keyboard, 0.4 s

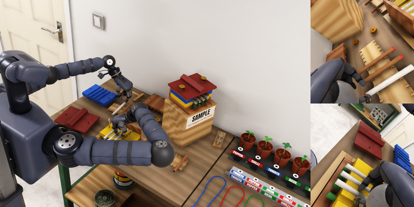R -95 1092 1169, 1 100 0, -80 1 60, 6, tips 15 32 124, 15 62 125, 7 45 66, -10 42 59, -22 40 54. L -97 1102 1464, 0 100 0, -89 0 46, 9, tips 16 -30 124, 15 -63 125, 6 -44 74, -10 -40 66, -22 -39 60. Base. Camera 1153, 4 61 79, 100 -7 0

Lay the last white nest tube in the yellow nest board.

R> a1 r4 s7 e1 x1 middle 0 -2 4 ring 0 -3 4 little 0 0 1
